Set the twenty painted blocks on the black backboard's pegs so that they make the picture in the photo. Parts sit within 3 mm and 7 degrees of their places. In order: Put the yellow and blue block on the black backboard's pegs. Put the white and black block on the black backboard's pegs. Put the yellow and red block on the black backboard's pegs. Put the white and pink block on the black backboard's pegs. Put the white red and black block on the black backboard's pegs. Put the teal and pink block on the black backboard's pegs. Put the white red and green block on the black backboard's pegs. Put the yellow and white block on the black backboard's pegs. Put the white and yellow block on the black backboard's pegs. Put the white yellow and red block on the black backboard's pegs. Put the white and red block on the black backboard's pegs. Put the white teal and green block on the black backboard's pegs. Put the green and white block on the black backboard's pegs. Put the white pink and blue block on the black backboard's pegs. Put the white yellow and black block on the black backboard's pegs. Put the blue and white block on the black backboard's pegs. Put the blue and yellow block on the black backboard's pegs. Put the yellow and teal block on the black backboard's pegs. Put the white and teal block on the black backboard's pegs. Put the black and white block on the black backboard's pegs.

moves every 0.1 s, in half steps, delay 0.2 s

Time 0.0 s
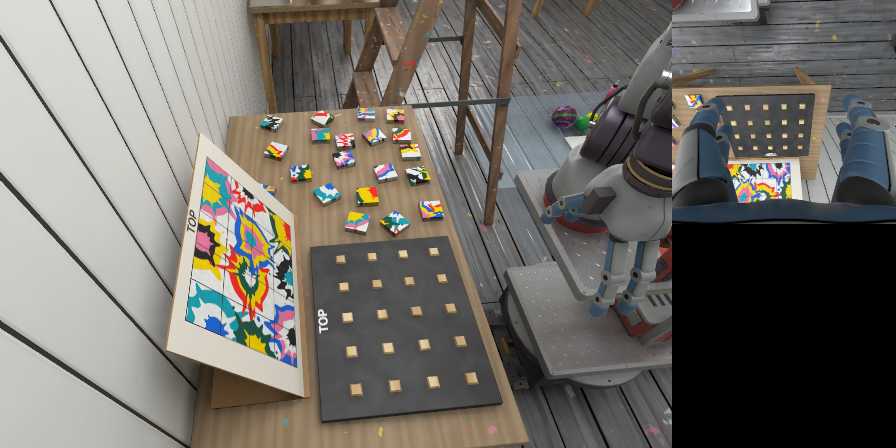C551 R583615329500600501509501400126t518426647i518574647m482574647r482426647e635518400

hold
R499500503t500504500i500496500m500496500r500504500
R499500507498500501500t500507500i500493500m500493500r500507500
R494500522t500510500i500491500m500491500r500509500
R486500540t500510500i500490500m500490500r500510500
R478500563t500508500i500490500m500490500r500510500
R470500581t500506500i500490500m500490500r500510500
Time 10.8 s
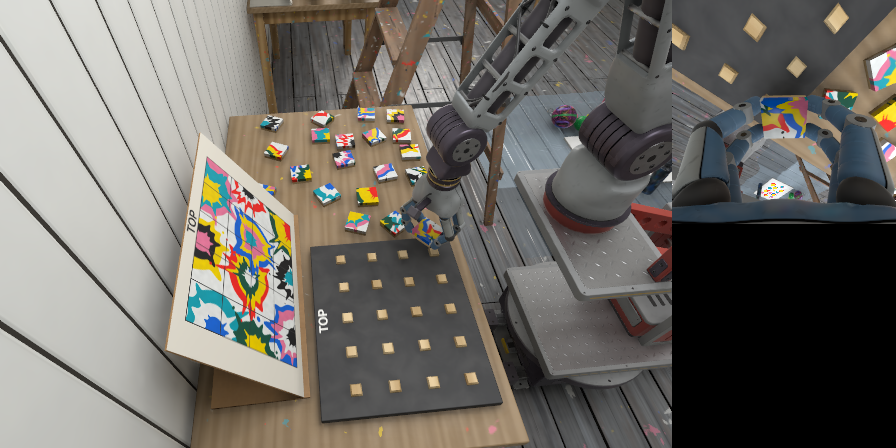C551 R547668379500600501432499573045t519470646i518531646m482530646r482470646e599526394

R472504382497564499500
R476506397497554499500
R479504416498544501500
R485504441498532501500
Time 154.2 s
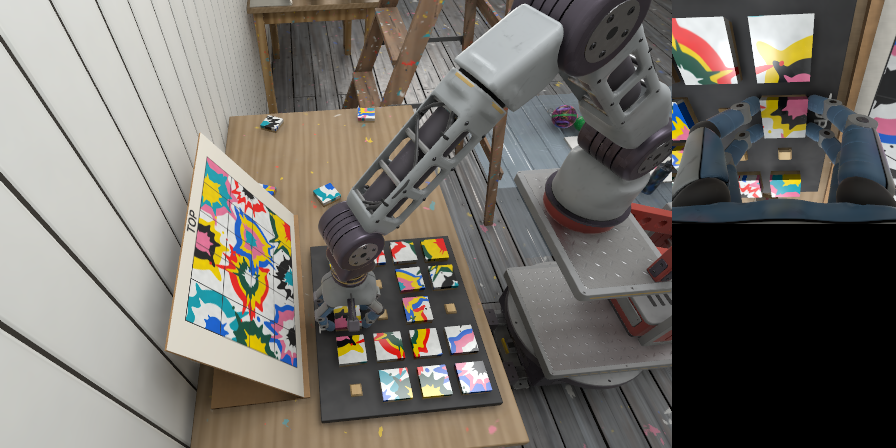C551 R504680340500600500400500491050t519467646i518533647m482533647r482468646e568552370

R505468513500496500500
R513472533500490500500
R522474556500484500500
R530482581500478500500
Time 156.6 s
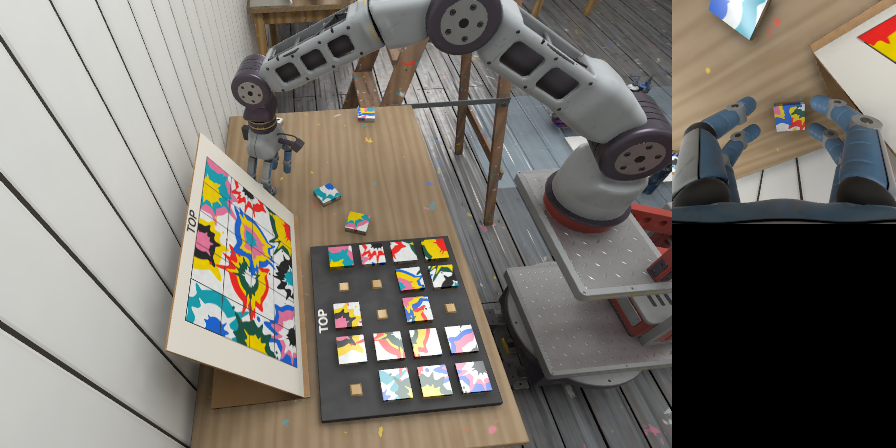C551 R460670424501600500465500406060t519462646i518538647m482538647r482462646e546571414

hold
hold
hold
hold
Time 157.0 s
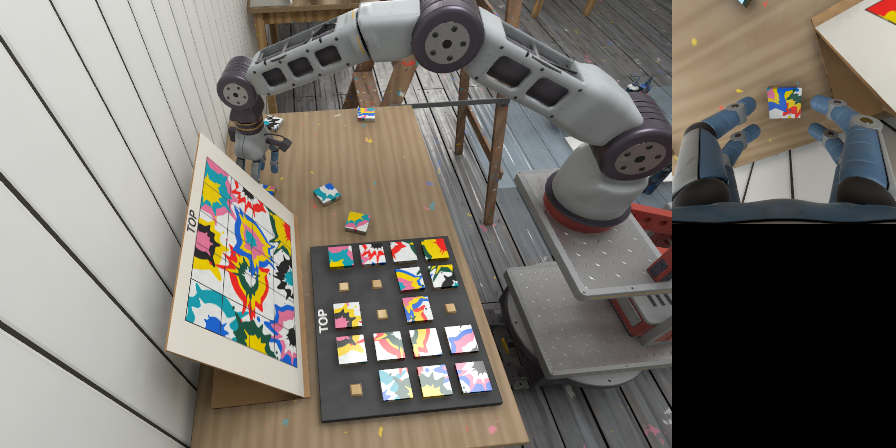C551 R454671424500600500469500405060t519462646i518538647m482538647r482462646e543577414

R500498500500498500500
hold
hold
hold
R500502500
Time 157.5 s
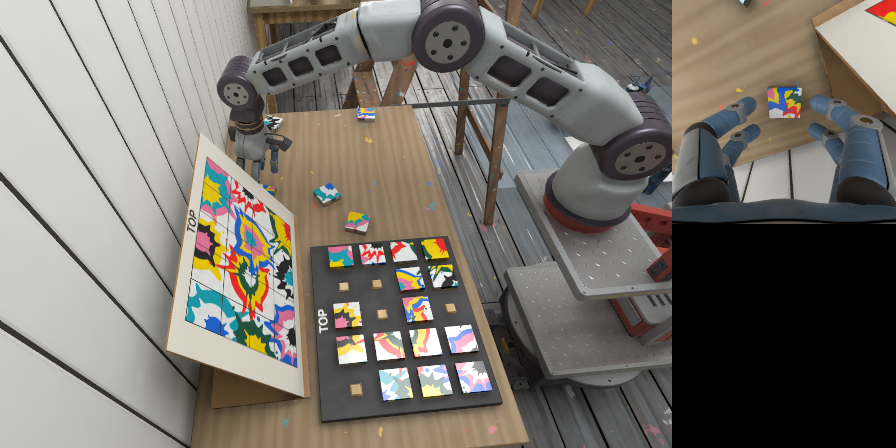C551 R454671424500600500470500405060t519462646i518538647m482538647r482462646e543577414

hold
R497502499
hold
hold
R500502500
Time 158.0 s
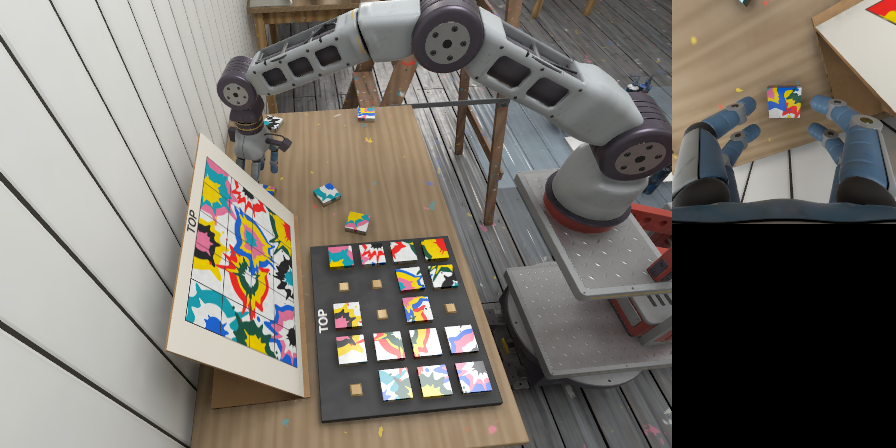C551 R454671424500600500470500405060t519462646i518538647m482538647r482462646e543577414

hold
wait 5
R500498500
R502498499
R502498499500502500500
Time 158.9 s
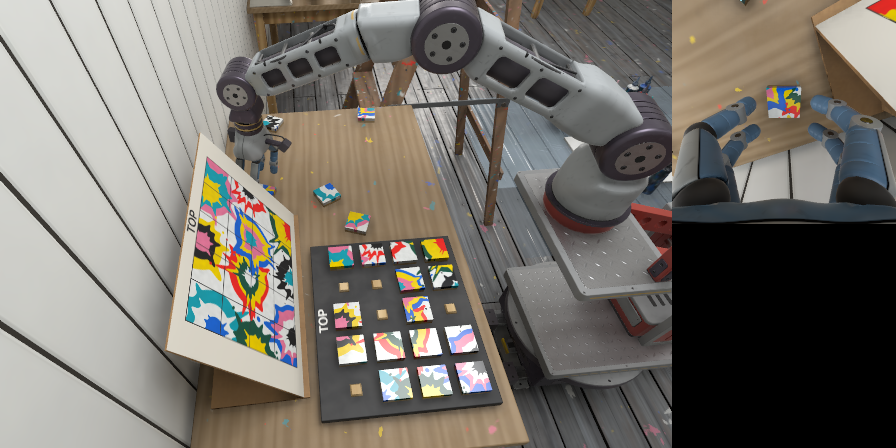C551 R454672424500600500470500405060t519462646i518538647m482538647r482462646e543578414

hold
hold
hold
hold
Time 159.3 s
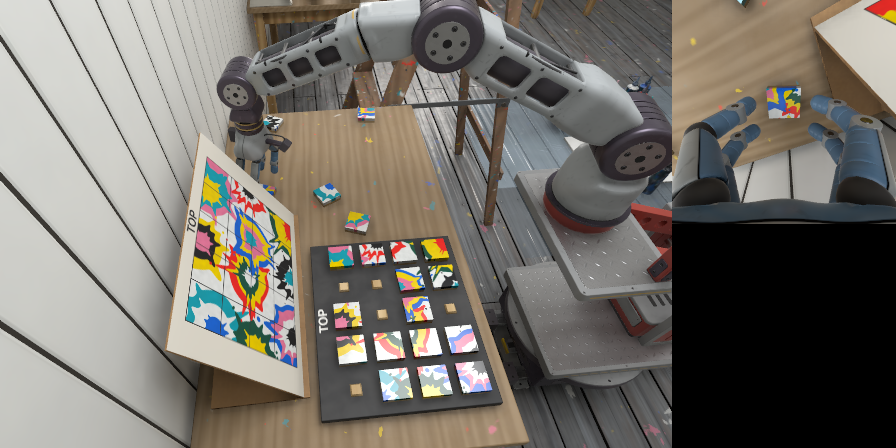C551 R454671424500600500469500405060t519462646i518538647m482538647r482462646e543577414

hold
hold
hold
hold
R501500502
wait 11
R498502501
R497502499
hold
hold
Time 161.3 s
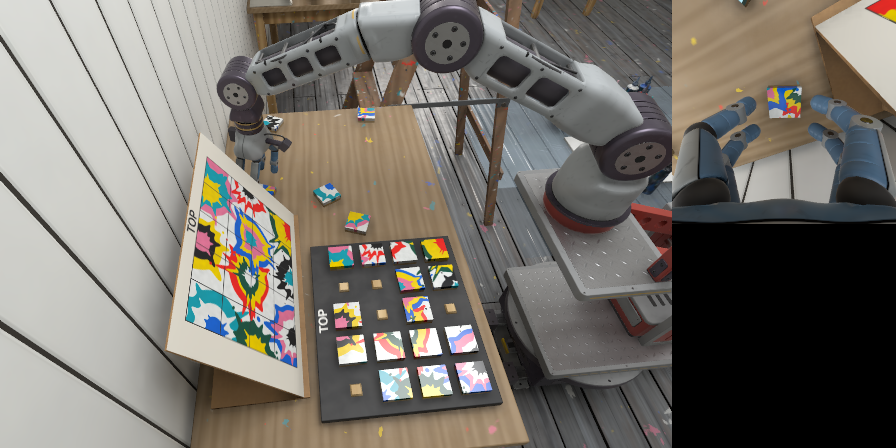C551 R454671424500600500469500405060t519462646i518538647m482538647r482462646e543577414

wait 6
R502500499
hold
hold
R501498502
hold
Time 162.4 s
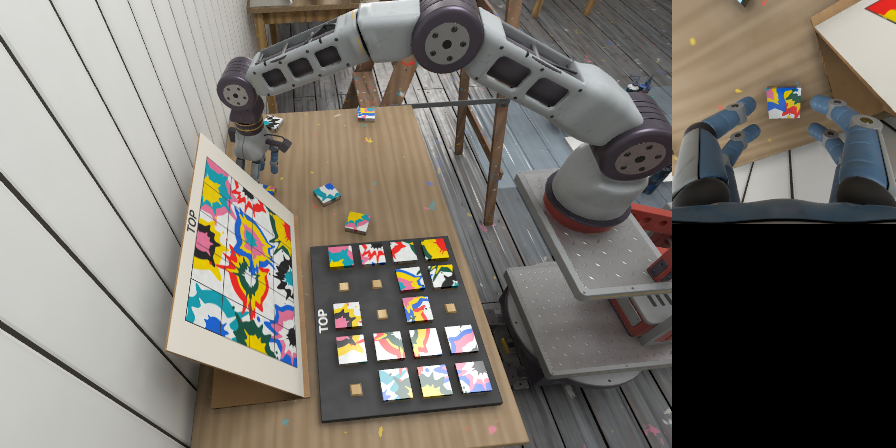C551 R454672424500600500469500405060t519462646i518538647m482538647r482462646e543577414

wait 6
R499500498
hold
R499502498
hold
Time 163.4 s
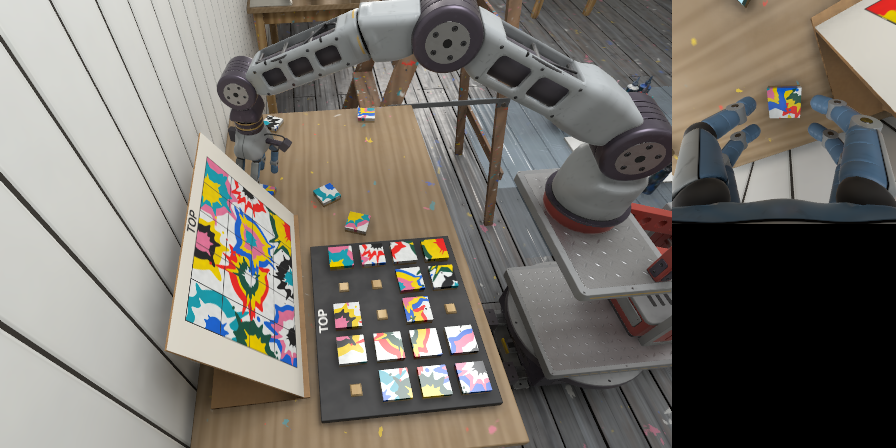C551 R454671424500600500469500405060t519462646i518538647m482538647r482462646e543577414

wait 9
R501500502
hold
hold
R498498501
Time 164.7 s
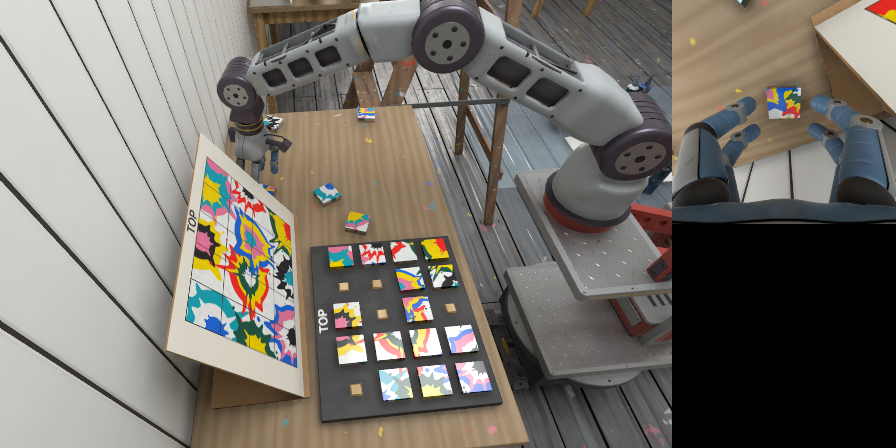C551 R454672424500600500469500405060t519462646i518538647m482538647r482462646e543577414

hold
R500500500
hold
hold
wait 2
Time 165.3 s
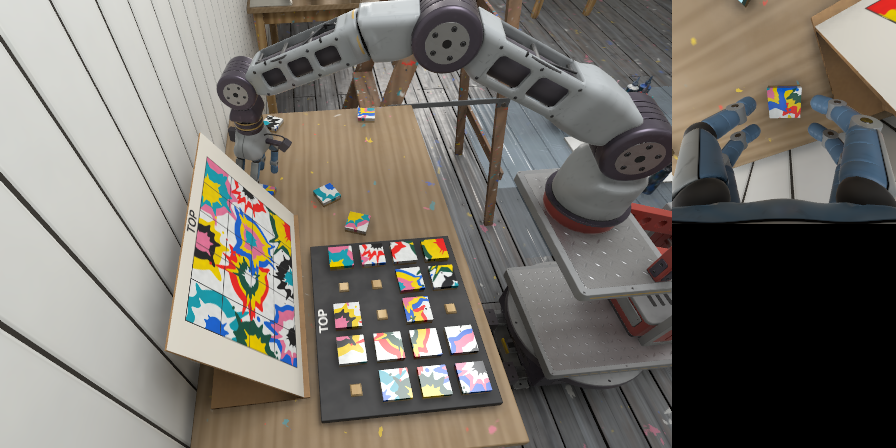C551 R454671424500600500469500405060t519462646i518538647m482538647r482462646e543577414

hold
hold
R502500499
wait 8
R500500500498500501500
R497500499
hold
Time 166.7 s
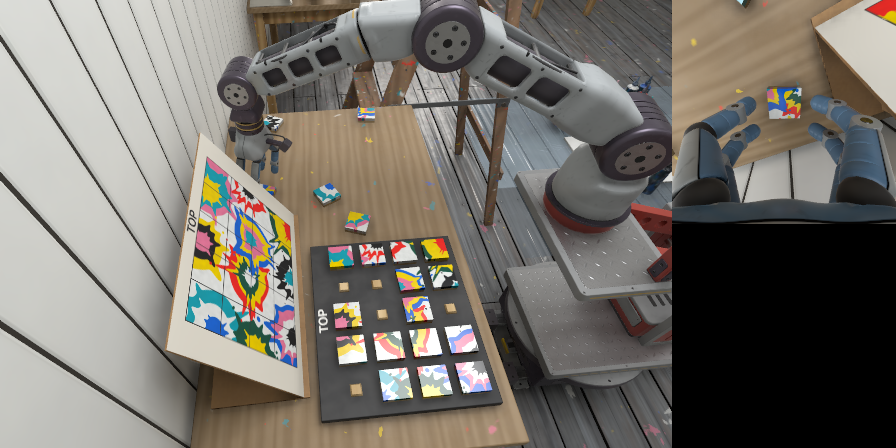C551 R454671424500600500469500405060t519462646i518538647m482538647r482462646e543577414

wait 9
R501500502
hold
hold
hold
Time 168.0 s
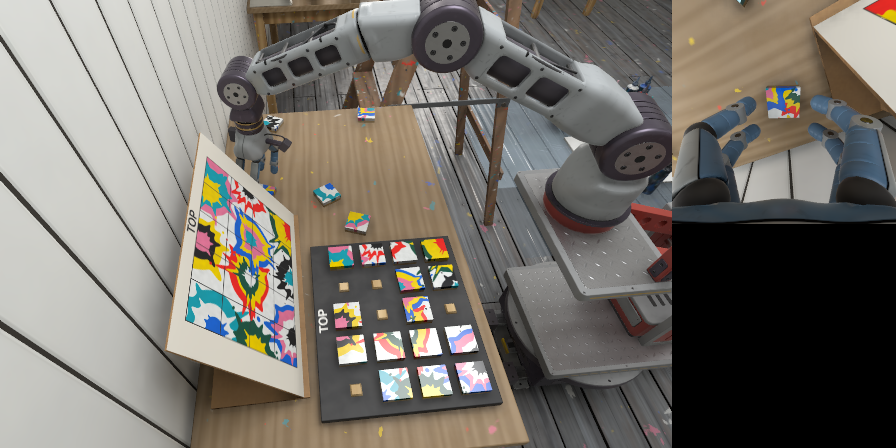C551 R454671424500600499469499405060t519462646i518538647m482538647r482462646e543577414

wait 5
R500500500502498499500
hold
R500500500500500500500
R500500500
hold
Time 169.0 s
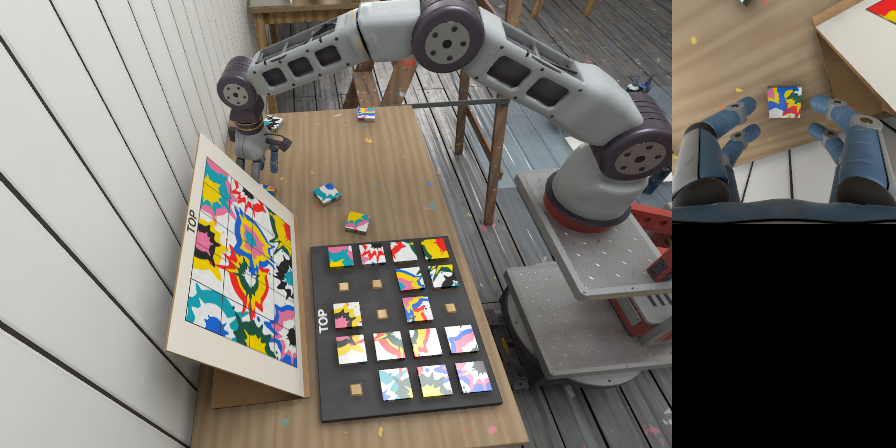C551 R454671424500600500470500405060t519462646i518538647m482538647r482462646e543577414

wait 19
R499502498
R499502498500502500500
hold
hold
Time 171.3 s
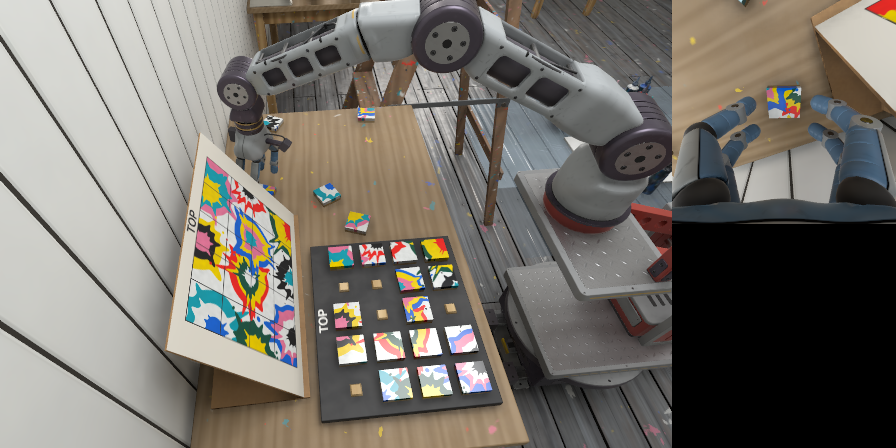C551 R454672424500600500469500405060t519462646i518538647m482538647r482462646e543577414

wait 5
R501512502
R501528502
R501542502
R500544500
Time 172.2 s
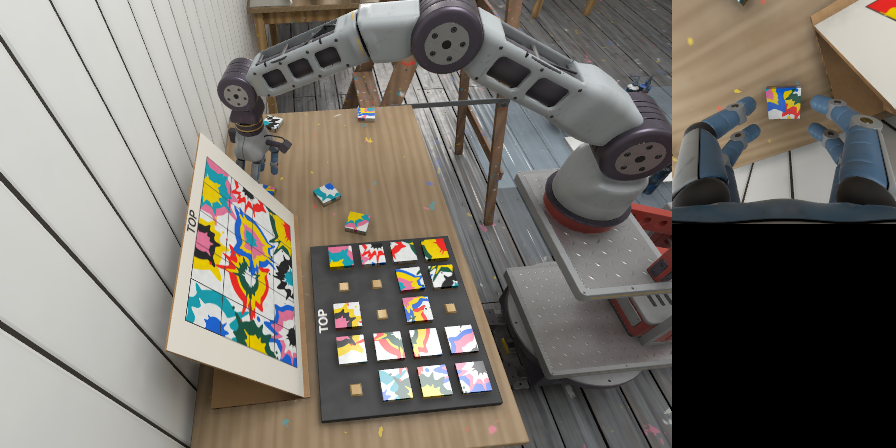C551 R454673424500600500468500405060t519462646i518538647m482538647r482462646e543578414

R500538500
R500530500
R500518500
R500510500
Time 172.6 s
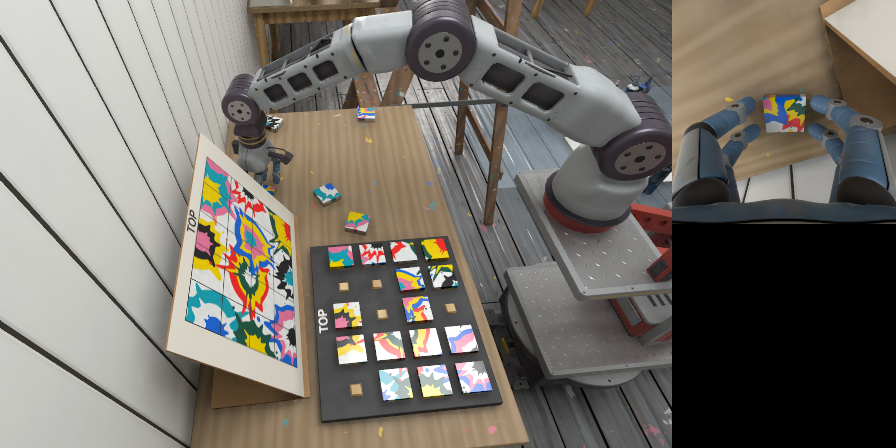C551 R454681424500600500468500405060t519462646i518538647m482538647r482462646e541581415

hold
hold
hold
R500500500t500502500i500498500m500498500r500502500
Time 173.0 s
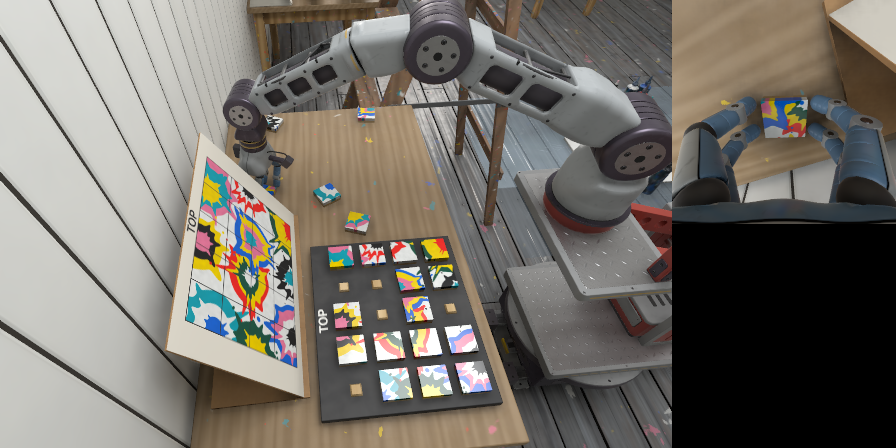C551 R454683424500600500468500405060t519462646i518538647m482538647r482462646e541583415

R500502500t500505500i500495500m500495500r500505500
R500504500t500508500i500492500m500492500r500508500
R500502500t500510500i500490500m500490500r500510500
R500488500t500510500i500489500m500490500r500511500
R502474499500498500500t500502499i500495499m500495499r500504499
R504460500t500506498i500489497m500489497r500509498
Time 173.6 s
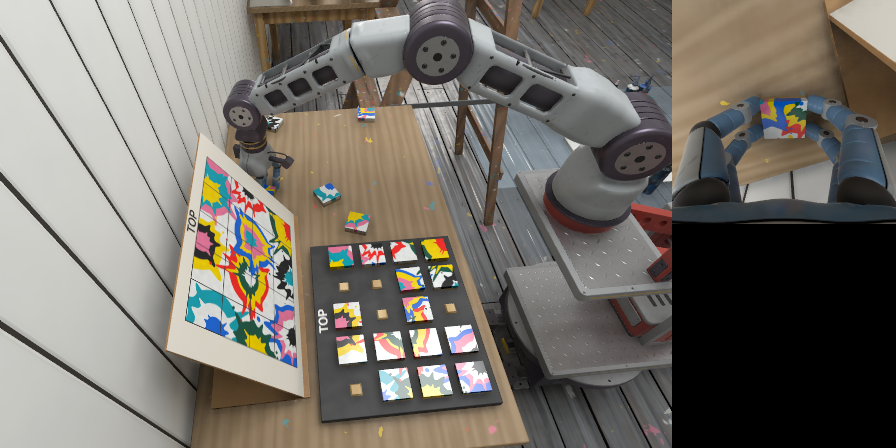C551 R454684424500600500468500405047t519469647i518532647m482532647r482468646e541583415

R514456503t500509497i500484495m500484495r500514496
R535454506500498500500i500486496m500486496
R558458509500496500500
R584468512502494499500
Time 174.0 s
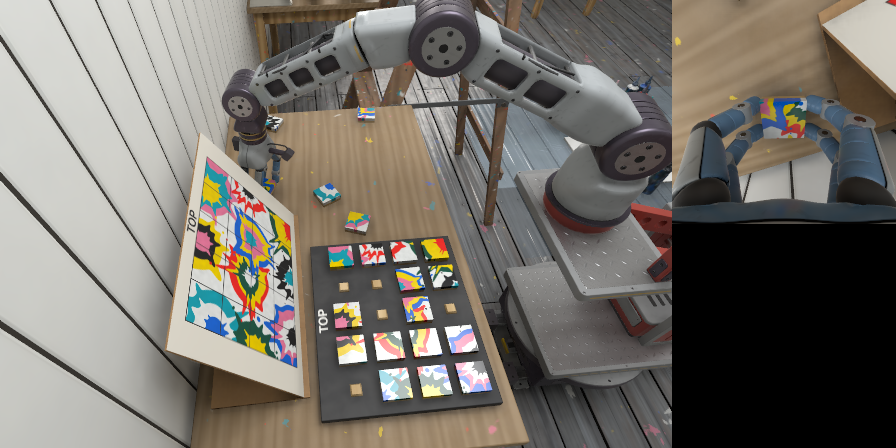C551 R455677424500600500469500405045t519469646i518530646m482530646r482469647e543578415

R604480512502492499500
R620486508500490500500
R626492504499490498500
R629498498499490498500
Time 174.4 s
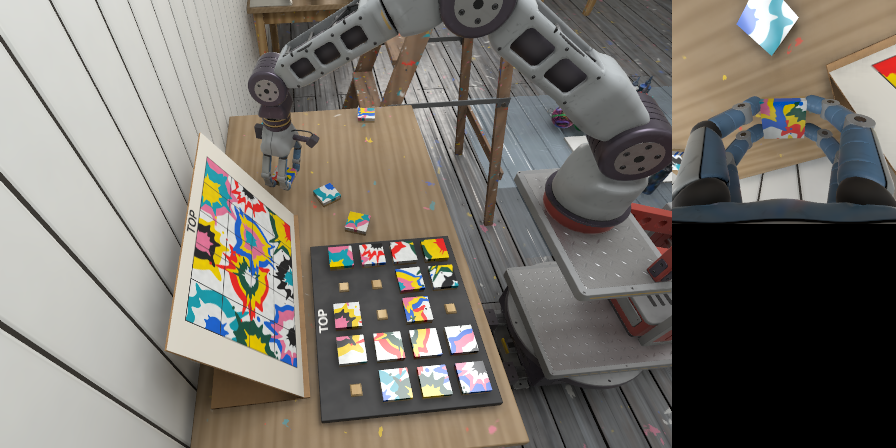C551 R471670426500600501473500404045t519469646i518530646m482530646r482469646e554561415

R627502490499490498500
R627500478502490499500
R623500464502490499500
R615500448499490498500
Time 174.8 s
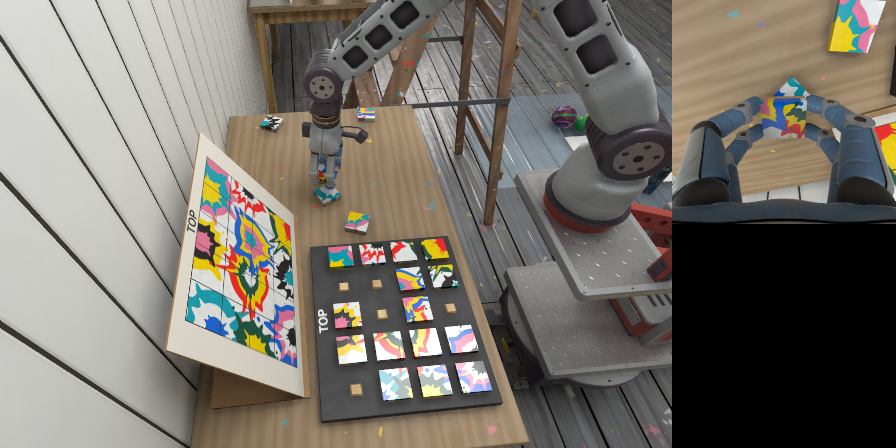C551 R497669426499600500480500402045t519469646i518530646m482530646r482469646e569544415

R604502433499490498500
R590500412499490498500
R573500398499490498500
R548500384499490498500
